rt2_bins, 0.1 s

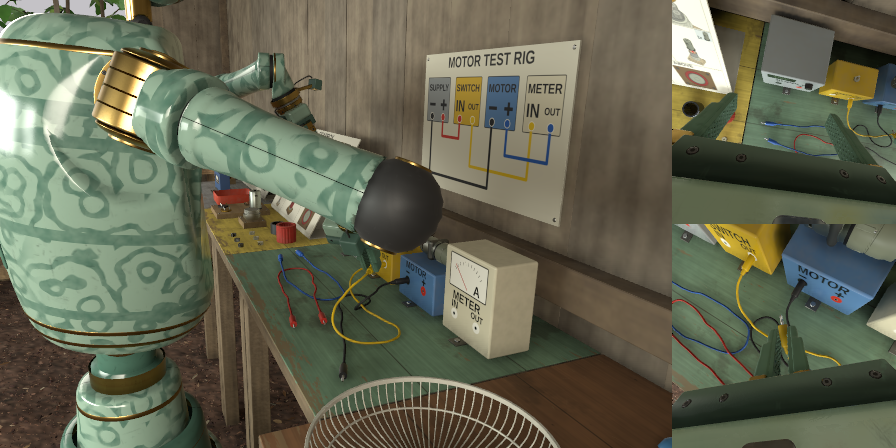R 426 -89 94, 43 38 -82, 67 -74 0, 10. L 441 256 253, 49 0 -87, -2 -100 0, 110. Base. Camera 44 -893 406, 35 90 -26, 93 -36 0

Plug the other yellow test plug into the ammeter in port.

0 130 117 128 128 127 114 255 128 128 128 128 128 128 0 128 128 128
